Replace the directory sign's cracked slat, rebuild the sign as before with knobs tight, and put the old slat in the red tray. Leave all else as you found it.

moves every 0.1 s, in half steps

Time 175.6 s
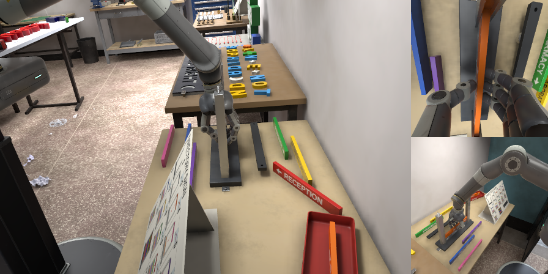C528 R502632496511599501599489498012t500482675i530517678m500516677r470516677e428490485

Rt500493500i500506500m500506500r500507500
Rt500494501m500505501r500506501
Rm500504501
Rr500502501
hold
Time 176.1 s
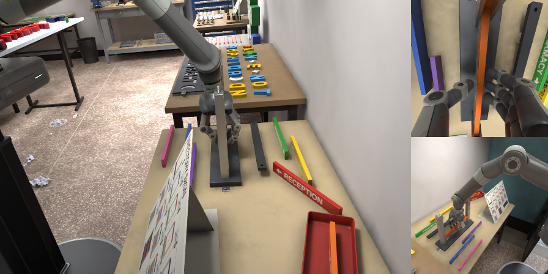C528 R502631496511599501599489498024t500476675i530522678m500522678r470522678e428490485

Rr500501500
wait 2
R500464500
R500428500
R500416500
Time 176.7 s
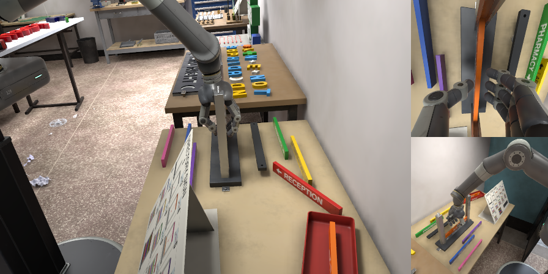C528 R502621496512599501599488498024t500476675i530522678m500522678r470523678e426485485

R498430498
R500460500
R500488500
hold
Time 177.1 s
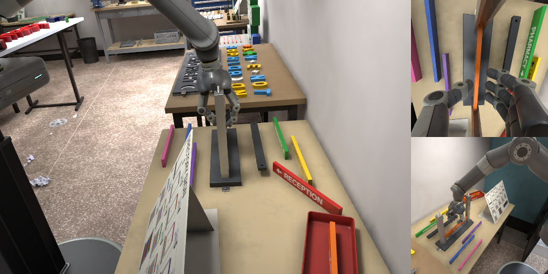C528 R502614495512599501599488498024t500476675i530522678m500522678r470523678e423478484

R500500500
hold
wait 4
R498498502 B503500500
B513500500
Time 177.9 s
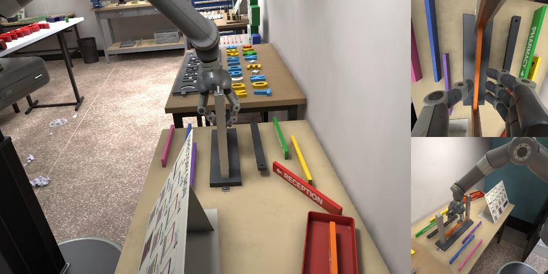C528 R502614496511599501599489498024t500476675i530522678m500522678r470523678e423478484

R502500500 B526500500
B538500500
B548500500
B556500500
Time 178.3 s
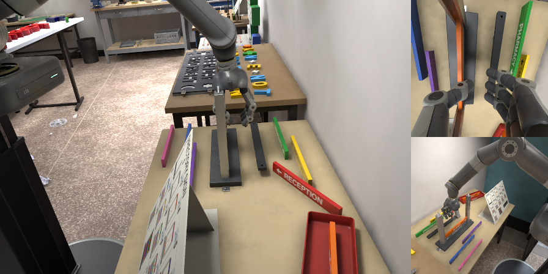C528 R518614493512599501599488498024t500476675i530522678m500522678r470523678e438478482

B560500500
B560500500
B557500500
B551500500
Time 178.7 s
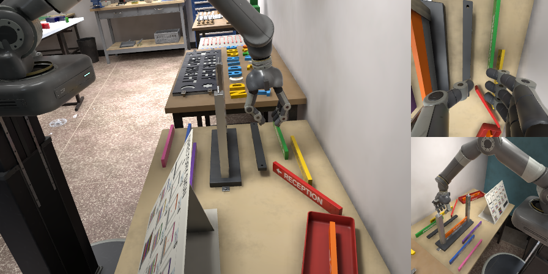C528 R544614489511599501599489498024t500476675i530522678m500522678r470523678e464478477

B541500500
B529500500
R496498500 B516500500
hold
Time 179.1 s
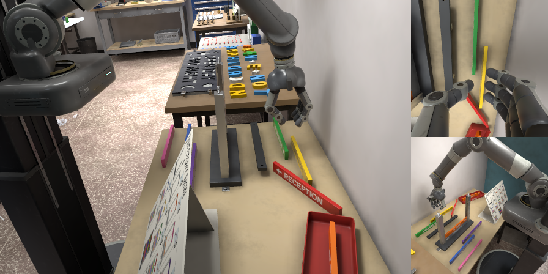C528 R557614487511599501599489498024t500476675i530522678m500522678r470523678e478478475

hold
hold
hold
hold
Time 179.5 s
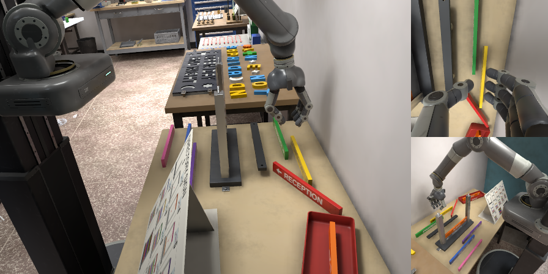C528 R557614487511599501599489498024t500476675i530522678m500522678r470523678e477478475

hold
R460502501t500498500i500502500m500502500r500502500
R418506502
R392506503
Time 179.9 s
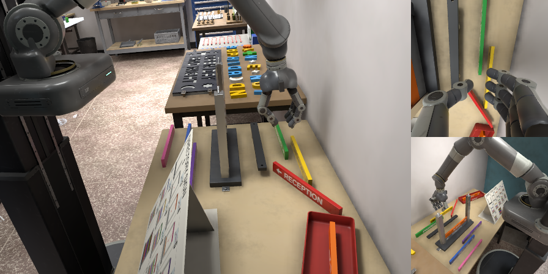C528 R549615487511599501599489498026t500474675i530524678m500524678r470524678e474473476

R382506504
R380510504
R378510502
R378508502498502502500
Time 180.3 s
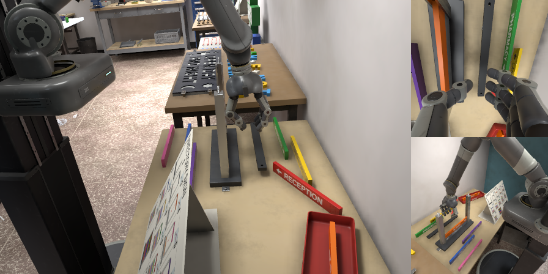C528 R526616488512599501599488498027t500474675i530524678m500524678r470525678e466462478

R380508502
R380510508
R381510512
R381512522
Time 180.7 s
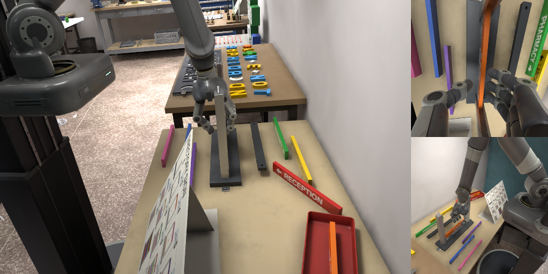C528 R495619489512599500599488497028t500474675i530524678m500524678r470525678e457456483

R386512534
R391514548
R398514559
R403514571
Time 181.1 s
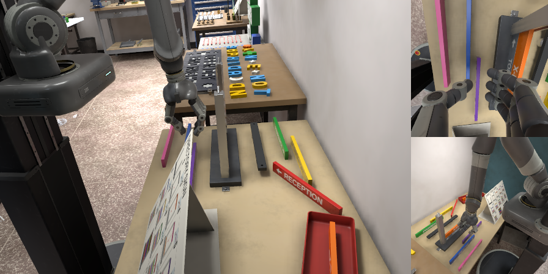C528 R471621499512599500599488497028t500474675i530524678m500524678r470525678e448455495

R407516577
R413522576500502502500
R423528569
R449538546500500500500
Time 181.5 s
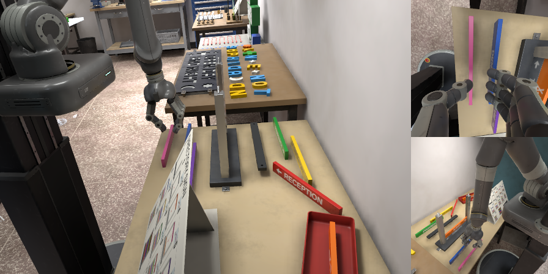C528 R452626516511599500599489496028t500474675i530524678m500524678r470525678e434459512

R475544522
R494530506
R500510500
hold
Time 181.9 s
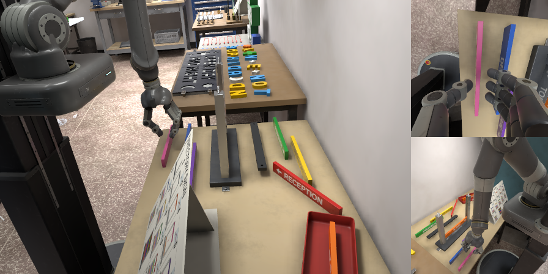C528 R449633519511599499599489496028t500474675i530524678m500524678r470525678e435465517

hold
R502500500
hold
R502500498
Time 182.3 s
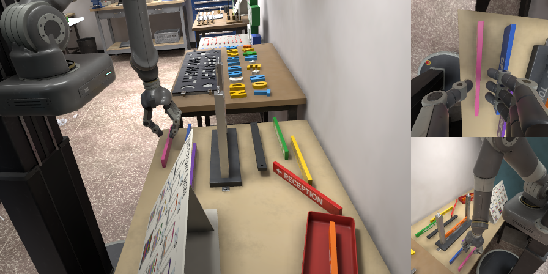C528 R449633519511599500599489496028t500474675i530524678m500524678r470525678e435465517

R502500498
hold
hold
hold
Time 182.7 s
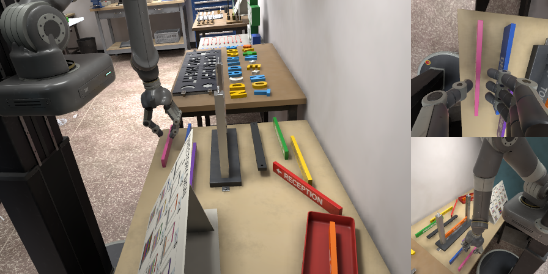C528 R449633518511599500599489496028t500474675i530524678m500524678r470525678e436465517

R500526500
R500552500t500503500i500497500m500496500r500496500
R500556502i500499500m500498500r500498500
R500544500t500512496i500494498m500494498r500494498
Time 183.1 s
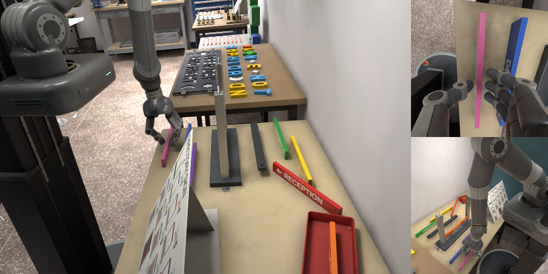C528 R449643519511599499599489496023t500476675i530523678m500522678r470522678e441474520

R498524498t500506500i500494500m500495500r500495500
R498508498t500503501i500491501
Rt500500502i500497501r500497501
Rt500502501i500496500m500496500r500496500
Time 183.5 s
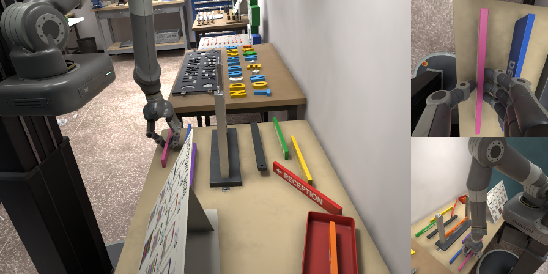C528 R449645518511599500599489496014t500481676i530516678m500517678r470518678e443477521

Rt500504500i500497500m500496500r500495500
Rt500507498i500496499m500497499r500496499
Rt500518491i500489496m500491496r500491496
R500494500t500528484i500484493m500486493r500485493
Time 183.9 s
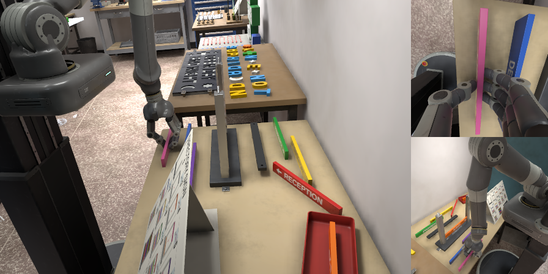C528 R449645518511599500599489496007t500484675i530514678m500514677r470514677e443477521

R502468500t500527485m500486494r500486494
R502438500i500484493r500486494
R504418496t500527485i500483493m500486494r500485494
R512408493t500528485
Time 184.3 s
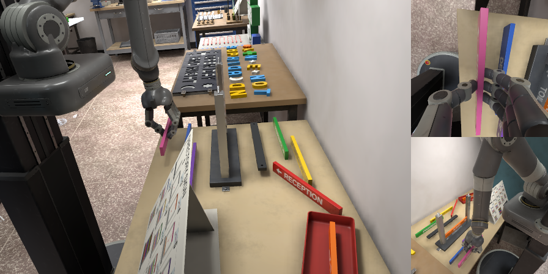C528 R450630518511599500599489496006t500485674i530513677m500514677r470514677e437465517

R533402486
R551398478500500500500
R560396474
R560396474500500500500
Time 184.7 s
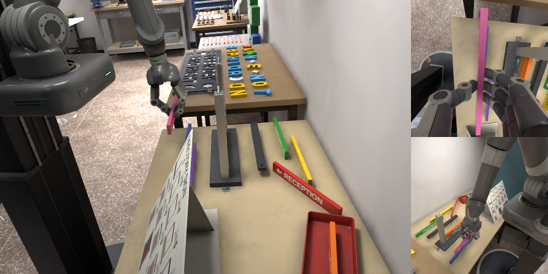C528 R461607513511599501599489496006t500485674i530513677m500514677r470514677e426447502

R560396476500500500500
R560396474500500500500
R562396474
R562396474
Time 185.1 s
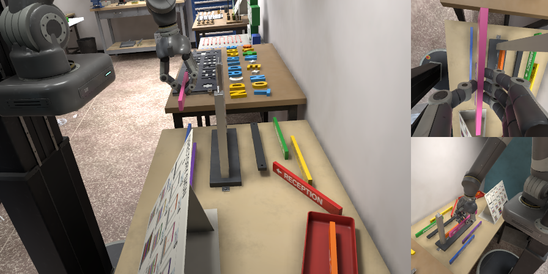C528 R474584508511599502599489497006t500485674i530513677m500514677r470514677e417435485

R562396474500500498500
R562398474
R570404471
R578418469
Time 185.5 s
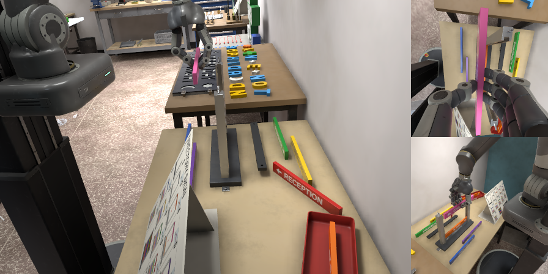C528 R488563502512599503599488497006t500485674i530513677m500514677r470514677e411429471

R586456466500500500500
R584498466
R557530478
R523540490
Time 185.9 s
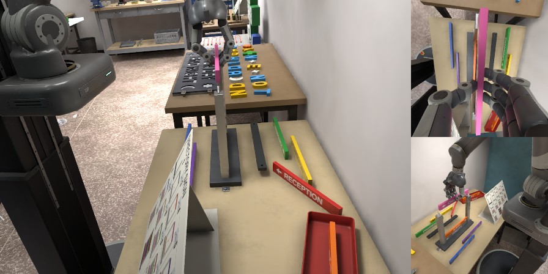C528 R502564496511599503599489497006t500485674i530513677m500514677r470514677e419432474

R504526498
hold
hold
hold
hold
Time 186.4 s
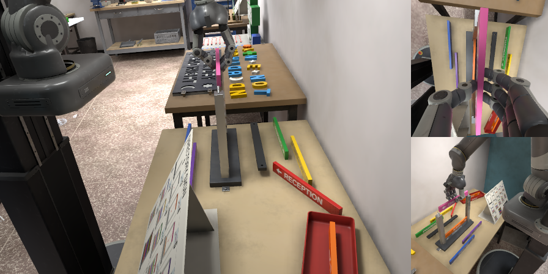C528 R502566496512599503599488497006t500485674i530513677m500514677r470514677e421433476

hold
hold
R498500500
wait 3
R500506500500502500500
